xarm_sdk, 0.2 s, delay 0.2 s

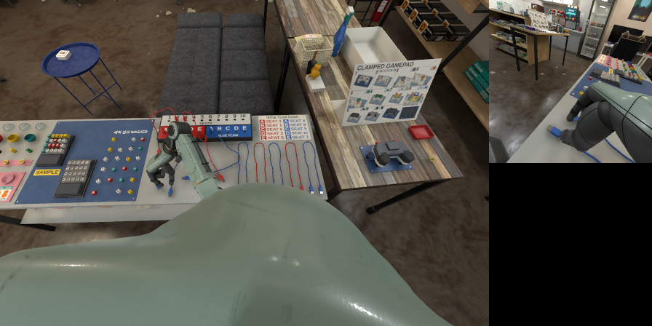R 332 426 57, -35 -15 -92, -40 92 0, 10, tips 20 35 149, 21 76 150, 8 52 90, -13 48 80. Base. Camera 92 15 861, 46 11 -88, 23 -97 0
arm.set_servo_cartesian([332.1, 426.0, 56.6, 179.7, -22.4, -156.3])
arm.set_gripper_position(75)
arm.move_thumb(19.6, 35.1, 148.9)
arm.move_index(21.0, 76.3, 150.0)
arm.move_middle(7.6, 52.3, 89.8)
arm.move_ring(-13.4, 48.3, 79.9)
base.move(0.0, 0.0, 0.0)

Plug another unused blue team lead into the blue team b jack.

arm.set_servo_cartesian([318.7, 415.0, 25.3, 179.9, -34.7, -156.8])
arm.set_gripper_position(77)
arm.move_thumb(19.7, 35.2, 149.0)
arm.move_index(20.8, 76.9, 150.1)
arm.move_ring(-13.9, 48.2, 80.1)
